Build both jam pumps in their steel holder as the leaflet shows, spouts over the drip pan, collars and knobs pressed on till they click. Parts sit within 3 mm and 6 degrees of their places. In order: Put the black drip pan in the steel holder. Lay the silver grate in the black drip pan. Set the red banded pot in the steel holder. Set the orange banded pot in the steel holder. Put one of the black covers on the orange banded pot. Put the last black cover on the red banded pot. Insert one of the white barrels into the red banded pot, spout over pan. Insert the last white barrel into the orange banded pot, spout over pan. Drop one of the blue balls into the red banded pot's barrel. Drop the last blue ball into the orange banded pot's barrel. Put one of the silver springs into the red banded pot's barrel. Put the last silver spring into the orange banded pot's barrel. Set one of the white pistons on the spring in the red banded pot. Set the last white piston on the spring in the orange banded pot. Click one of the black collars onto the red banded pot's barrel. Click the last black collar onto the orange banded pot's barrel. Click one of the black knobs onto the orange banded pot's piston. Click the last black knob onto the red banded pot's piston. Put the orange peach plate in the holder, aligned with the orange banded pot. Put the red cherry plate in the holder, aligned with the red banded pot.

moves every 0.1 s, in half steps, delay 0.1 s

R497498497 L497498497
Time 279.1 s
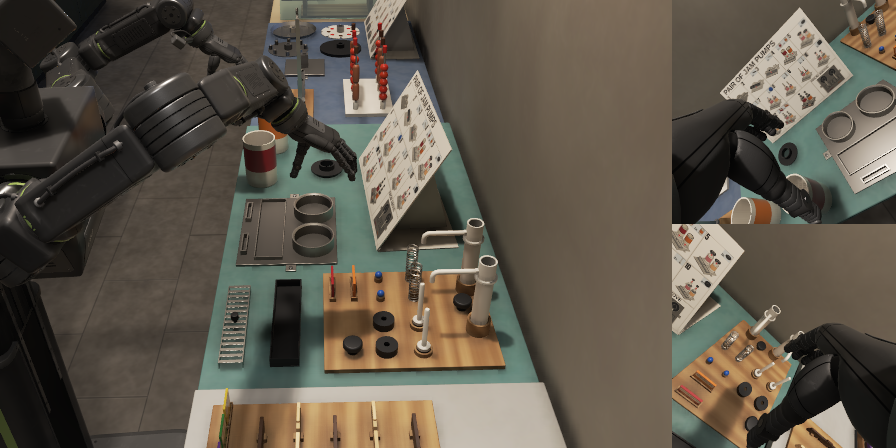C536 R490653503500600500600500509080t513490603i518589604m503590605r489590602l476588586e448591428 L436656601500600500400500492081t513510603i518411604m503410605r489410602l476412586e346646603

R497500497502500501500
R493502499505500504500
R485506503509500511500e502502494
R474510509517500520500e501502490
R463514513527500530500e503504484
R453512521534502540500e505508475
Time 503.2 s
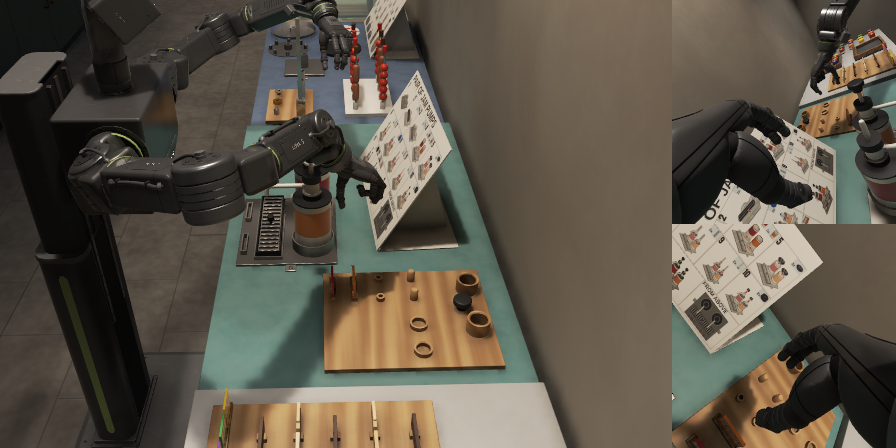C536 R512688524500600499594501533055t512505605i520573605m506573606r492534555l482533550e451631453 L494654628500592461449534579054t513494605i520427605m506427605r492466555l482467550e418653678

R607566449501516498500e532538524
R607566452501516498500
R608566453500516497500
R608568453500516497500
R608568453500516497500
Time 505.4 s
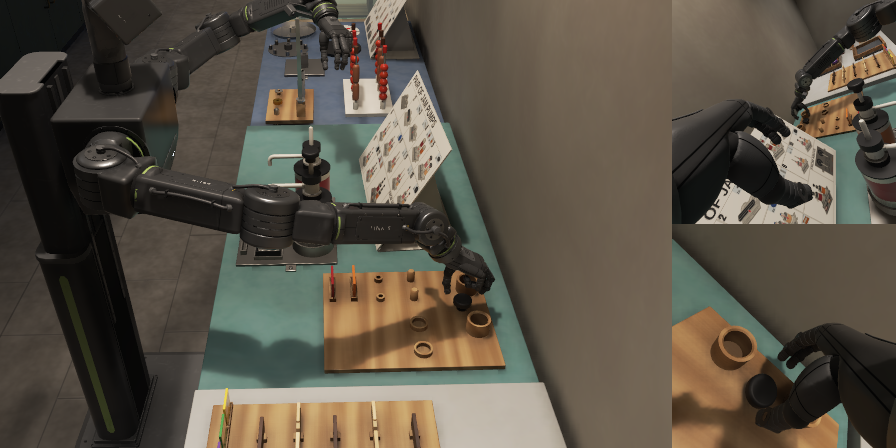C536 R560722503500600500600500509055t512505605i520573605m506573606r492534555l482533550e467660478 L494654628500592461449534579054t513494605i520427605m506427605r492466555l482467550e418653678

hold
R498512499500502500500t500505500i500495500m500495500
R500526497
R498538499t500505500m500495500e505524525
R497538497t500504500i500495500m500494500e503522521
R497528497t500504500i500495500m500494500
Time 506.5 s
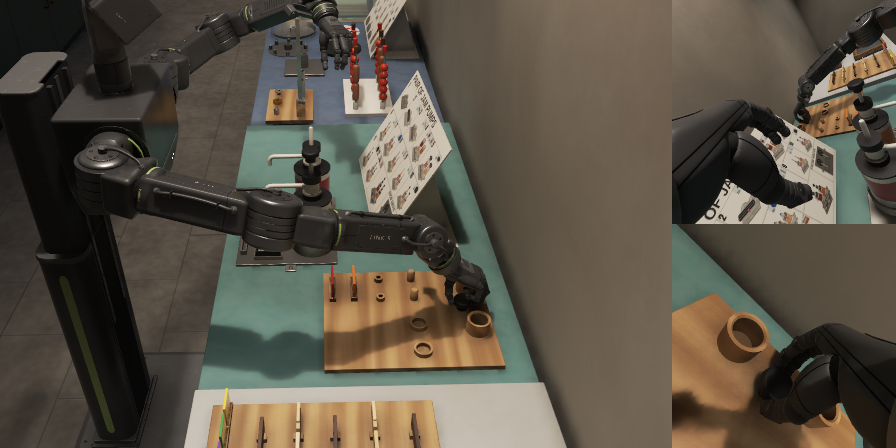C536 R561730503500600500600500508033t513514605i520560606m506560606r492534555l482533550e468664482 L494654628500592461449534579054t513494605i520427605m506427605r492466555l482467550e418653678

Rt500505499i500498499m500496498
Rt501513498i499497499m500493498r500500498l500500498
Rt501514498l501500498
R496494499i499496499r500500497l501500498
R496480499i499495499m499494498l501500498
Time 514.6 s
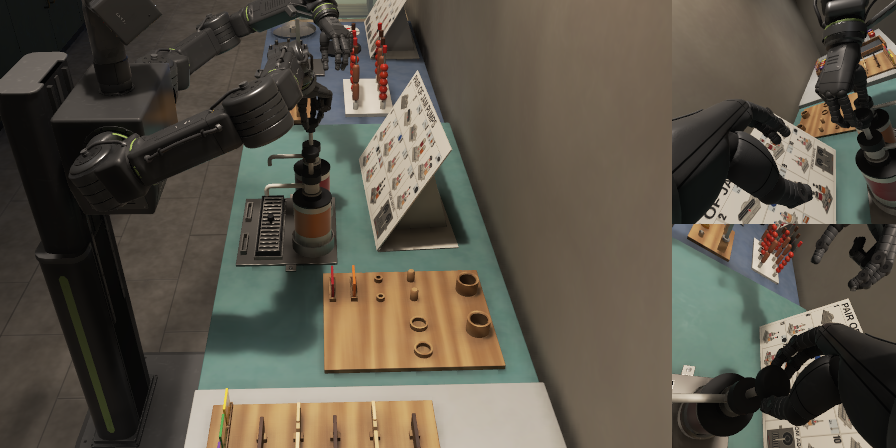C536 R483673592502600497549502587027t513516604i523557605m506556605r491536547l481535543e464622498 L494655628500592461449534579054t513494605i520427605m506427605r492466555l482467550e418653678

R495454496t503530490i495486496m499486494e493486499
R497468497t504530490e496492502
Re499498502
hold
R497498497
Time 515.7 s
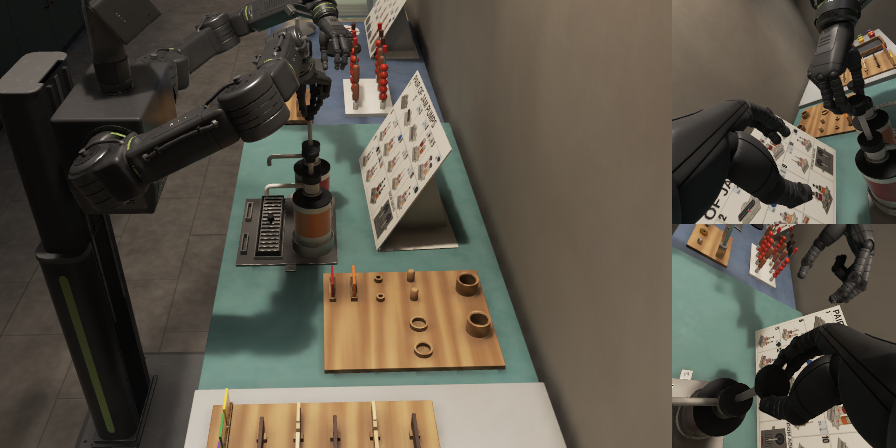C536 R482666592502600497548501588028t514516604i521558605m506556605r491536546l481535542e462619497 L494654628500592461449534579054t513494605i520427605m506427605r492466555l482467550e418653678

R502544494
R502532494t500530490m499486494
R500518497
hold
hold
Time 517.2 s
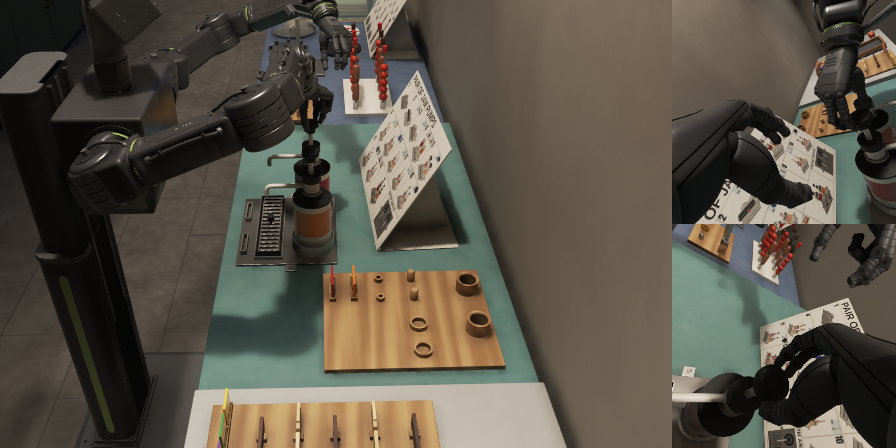C536 R483674592501600498548501588039t513511604i521564605m504562605r491536547l481535543e464623497 L494654628500592461449534579054t513494605i520427605m506427605r492466555l482467550e418653678

Rr500499503l501499503
Ri499501500r500500505
Rt500501500l501500501
Rr500500504l500500501
Rr500500502l500500501
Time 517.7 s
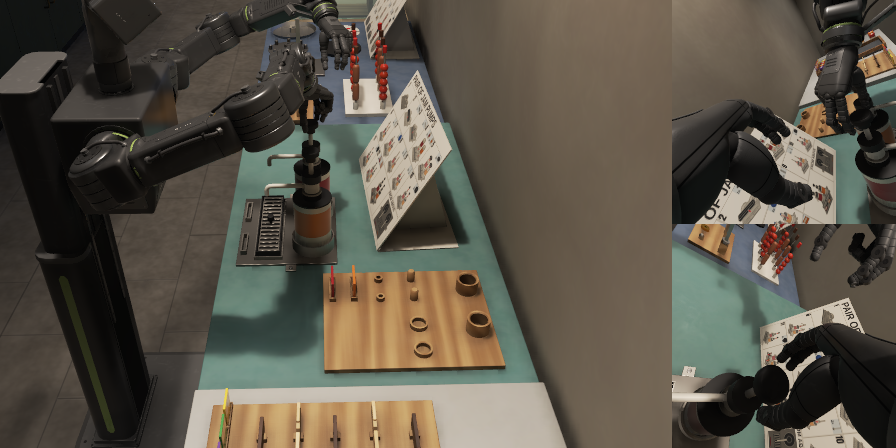C536 R483674592501600498548501588049t513508604i520570605m505570605r492534554l482533547e464623497 L494654628500592461449534579054t513494605i520427605m506427605r492466555l482467550e418653678

Rl500500501
Rl500500501
R500496497l500500501
R500484497l500500501
R497470497l501500501
R497460497l501500501e492482501
R497460497
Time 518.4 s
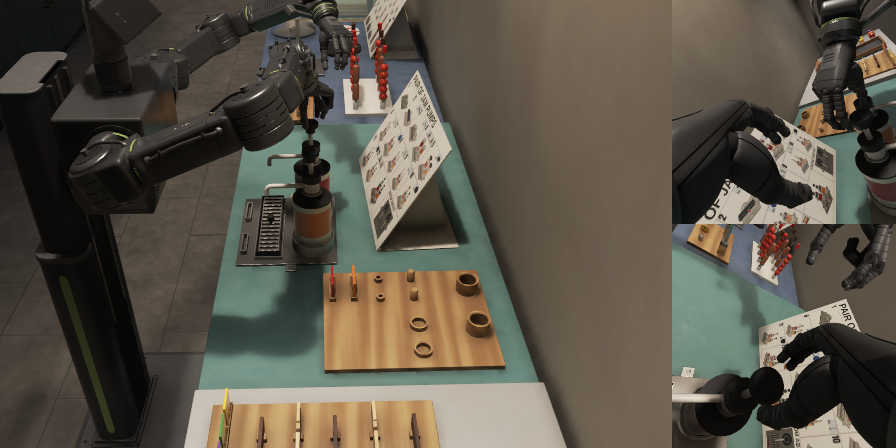C536 R483670592501600498548501588049t513509604i520570605m505570605r492534555l482533549e464621497 L494654628500592461449534579054t513494605i520427605m506427605r492466555l482467550e418653678

R497472497l500500501
hold
R498494499
hold
hold
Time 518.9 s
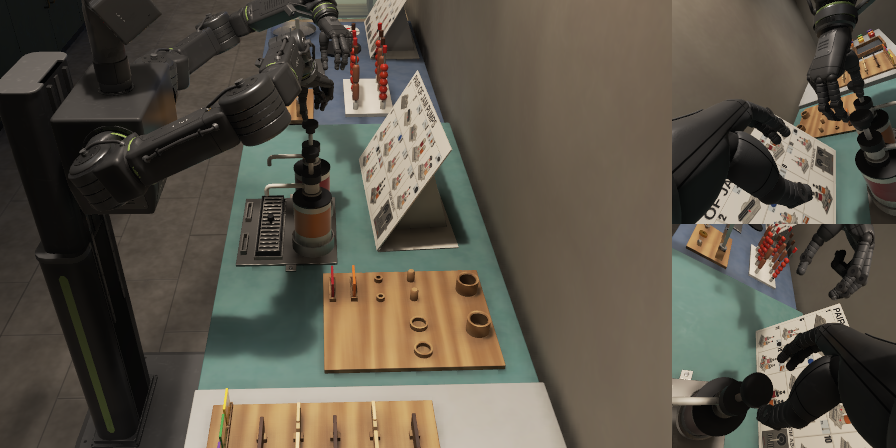C536 R483667592501600498548501588049t513509604i520570605m505570605r492534555l482533550e463620497 L494654628500592461449534579054t513494605i520427605m506427605r492466555l482467550e418653678

R511508481501506498500t500503500i500498500m500497500
R525516461501514498500t500509500i500492500m500492500
R544528435500524500500t500512500i500488500m500488500
R559536419500532500500t500504500i500498500m500498500
R568544408500538500500t501516497i499493499m500493498r500500499l500500499e497512442
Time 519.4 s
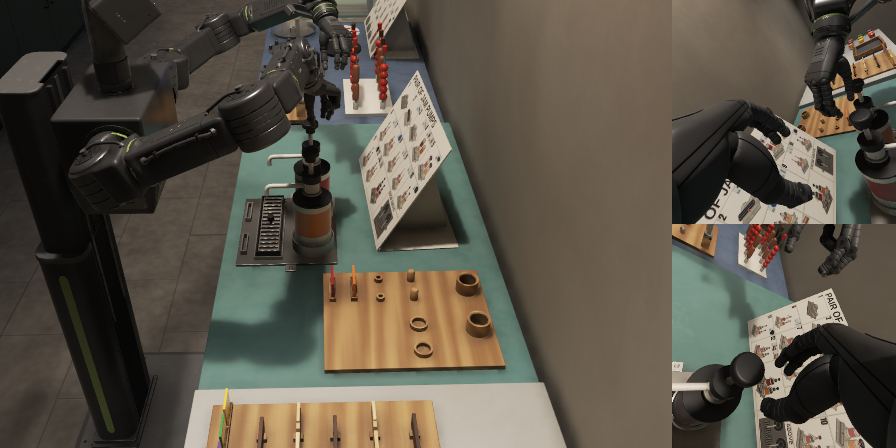C536 R490671583501600499558500581030t513518604i520561606m505561605r492534555l482533550e463621490 L494654628500592461449534579054t513494605i520427605m506427605r492466555l482467550e418653678

R570546405500540500500t500502500i500496500m500497500r500500501l501500500e495514444
R572546403500540500500t500503500i500496500m500497500r500500501e496516446
R570546402500540500500t501515495i500490497m500491497r500500498l500500499e496520449
R564550400501540498500t499498501i501500500m500500501r500500499l500500501e494522448
R554556396501542498500m500502501r500500501e491524445
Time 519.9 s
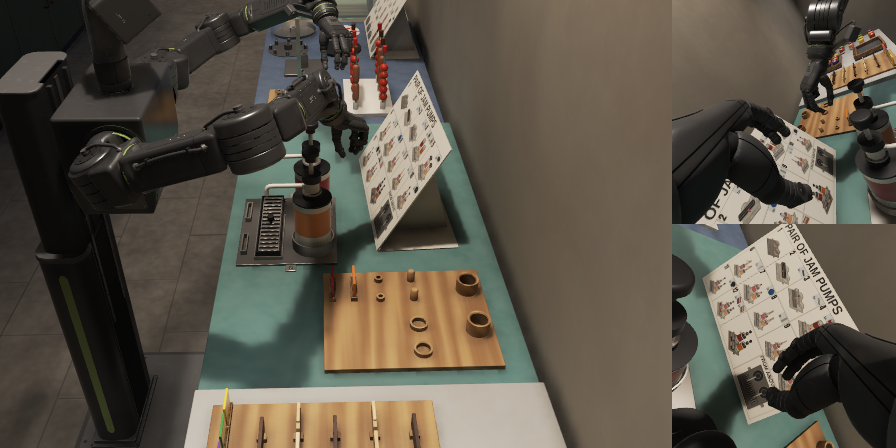C536 R505682562500600499580500560009t513531602i520553604m505553603r492534554l482533549e462625477 L494654628500592461449534579054t513494605i520427605m506427605r492466555l482467550e418653678

R533564394500542500500r500500501l500500501e490528444
R514570394500542500500i500502500e487528444
R498576394500540500500e484530442
R489578396500540500500
R483580396500540500500
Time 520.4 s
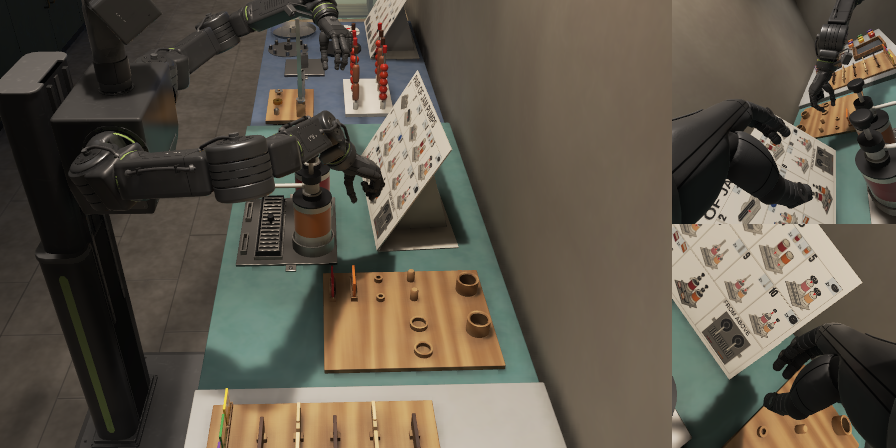C536 R509697540500600500594500533024t512521605i520558605m505558605r492534555l482533550e458631464 L494654628500592461449534579054t513494605i520427605m506427605r492466555l482467550e418653678

R482580398500540500500
R480578399500540500500
R482576406500536500500e479544456
R484570429500528500500e486536470
R491560455500516500500
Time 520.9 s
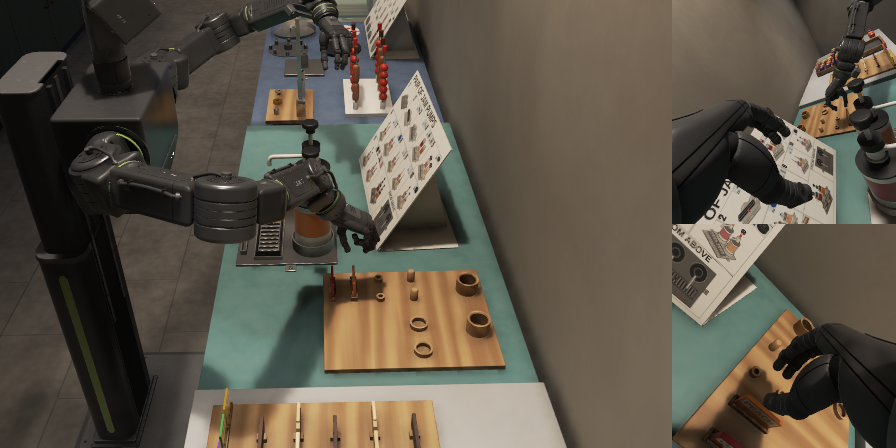C536 R506714519500600501600500506024t512521605i520558605m505558605r492534555l482533550e454641453 L494654628500592461449534579054t513494605i520427605m506427605r492466555l482467550e418653678

R494538479
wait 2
R498500499
hold
R498502499500502500500t501505499i500498500m500498500
R497512497t501507499i500496500m500495500
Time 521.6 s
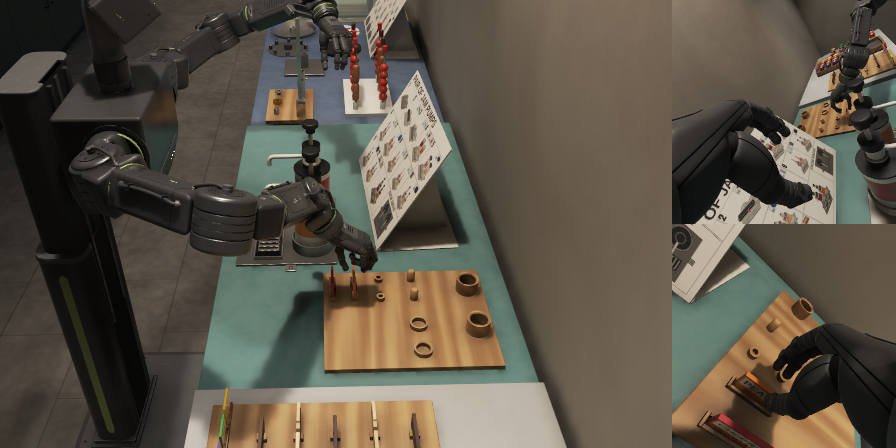C536 R505719517500600500600500503024t512521605i520558605m505557605r492534555l482533550e454644452 L494654628500592461449534579054t513494605i520427605m506427605r492466555l482467550e418652678

R498526496499502502500t500506500
R498536496i500496500m500495500
R500538497t500503500i500496500m500495500
R498528499t500504500i500496500m500495500
Rt500505500i500496500m500495500
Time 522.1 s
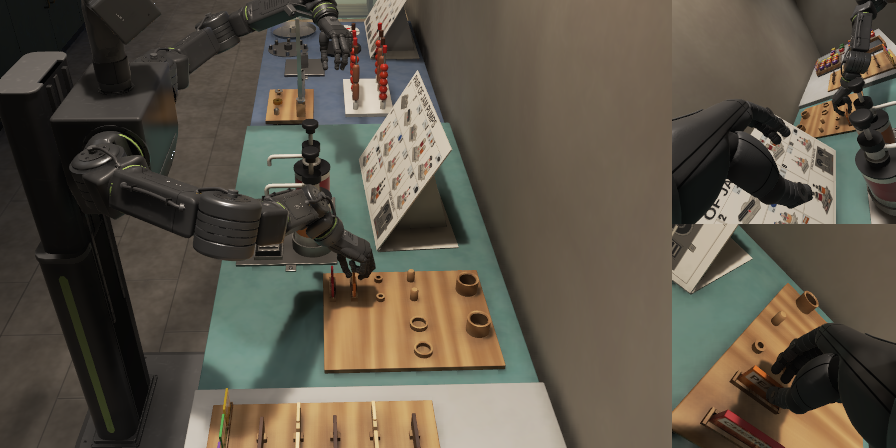C536 R505724517500600500600500502011t512528605i520552605m505551605r492534555l482533550e455647453 L494654628500592461449534579054t513494605i520427605m506427605r492466555l482467550e418652678

Rt500504500i500496500m500495500
Rt500505500i500495500m500495500
Rt500500499i500495500m500500499
Rt500500499i500495500m500501499
Rt501507498i499499499m500496498
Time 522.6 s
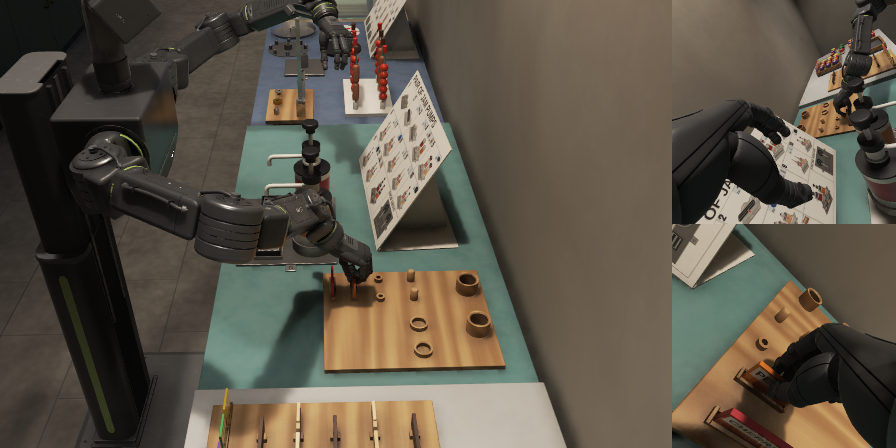C536 R505726517500600500600500502002t512531605i521546606m505546606r492534555l482533550e455648453 L494654628500592461449534579054t513494605i520427605m506427605r492466555l482467550e418652678

R497496497t501515496i498497498m500493498r500500498l500500498
R497482497t502521493i498494497m499491497
R498464499t502520492i498491496m499490495r500500497l501500498e494476495
R498452499m499489494l501501498e494472498
R498452499r500500498e493470496
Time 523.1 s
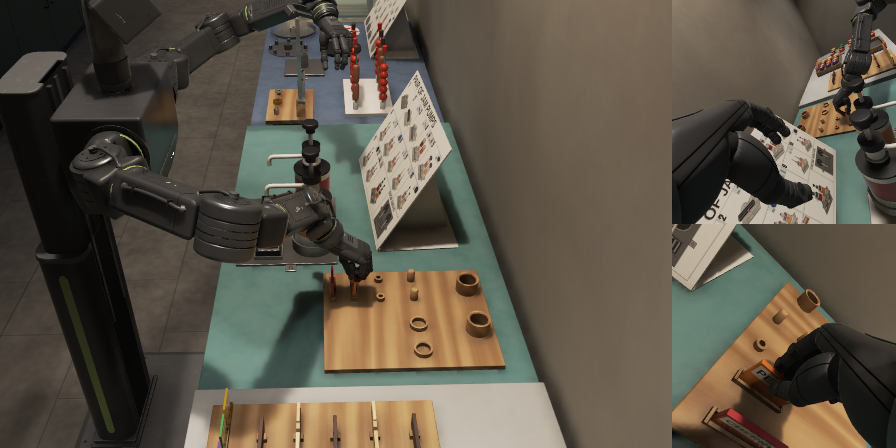C536 R505724517500600500600500502000t513534605i520546605m505546606r492534553l482533548e455647453 L494654628500592461449534579054t513494605i520427605m506427605r492466555l482467550e418653678

R498466499r500500498l500500498
hold
Rr500500498l500500498
hold
Rr500500498l500501498
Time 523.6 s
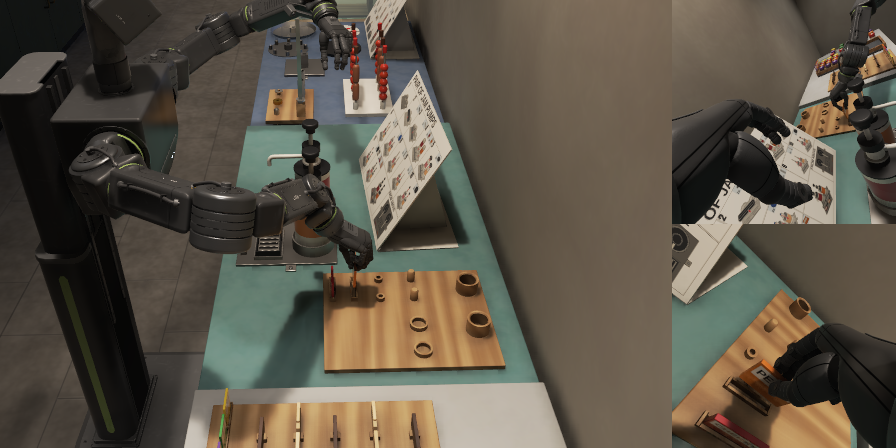C536 R505717517500600500600500502000t513533605i520546605m506546606r492534550l482534545e453642452 L494654628500592461449534579054t513494605i520427605m506427605r492466555l482467550e418653678

R496496499
R490486502
R482472506i498492497r500501499l500501499
R461466514498500499500
R438466523
R423478532498500496500e505486510
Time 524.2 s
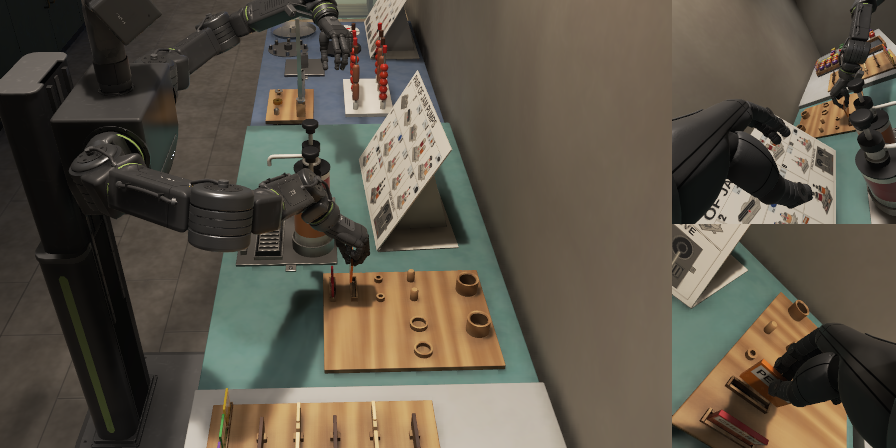C536 R502713518500600499600500502000t513534605i520546605m506546606r492535548l482535543e453640452 L494654628500592461449534579054t513494605i520427605m506427605r492466555l482467550e418653678

R419492534t502518493m498488494r500501499e511492518
R431502528
R445508521
R467506511t501519492m503492495r499501500
R483504504499500502500
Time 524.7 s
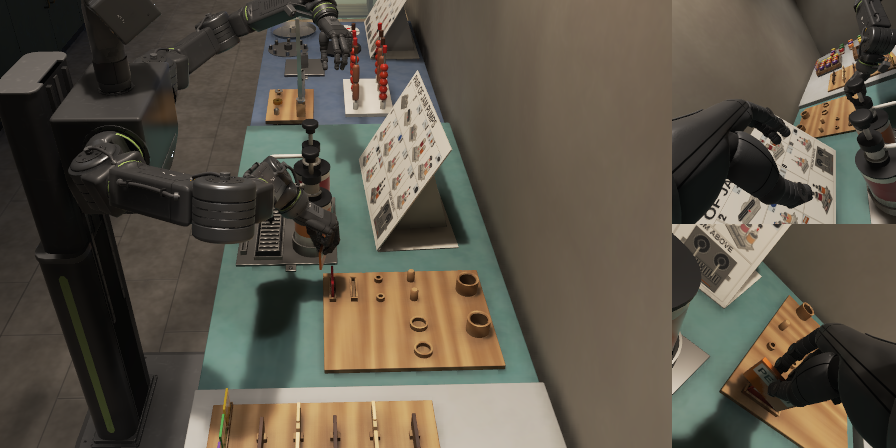C536 R488712524502600499600498502000t513533605i520547605m501543605r492535547l482535543e454639454 L494654628500592461449534579054t513494605i520427605m506427605r492466555l482467550e418653678

hold
hold
hold
Rt499518492m499491495 B497501500
B489505500
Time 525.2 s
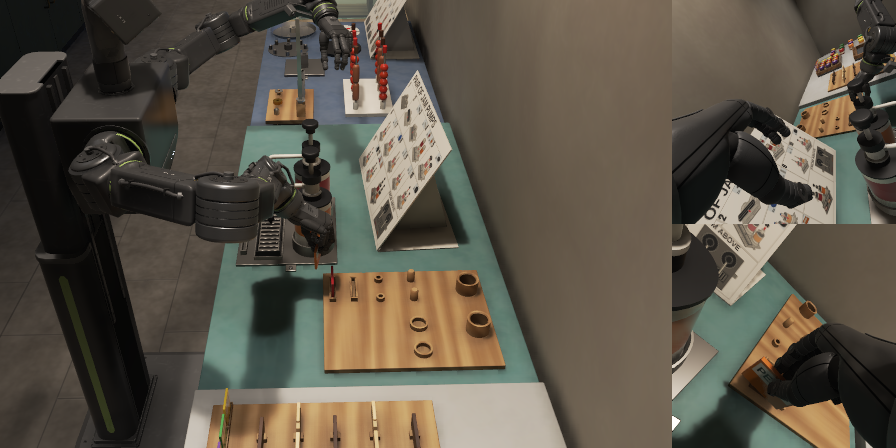C536 R486712525501600498600499502000t514533605i520547605m506544605r491536547l482535543e455640455 L494654628500592461449534579054t513494605i520427605m506427605r492466555l482467550e418653678

B477510501
B465516502
B455520502
B447523502
B443525502
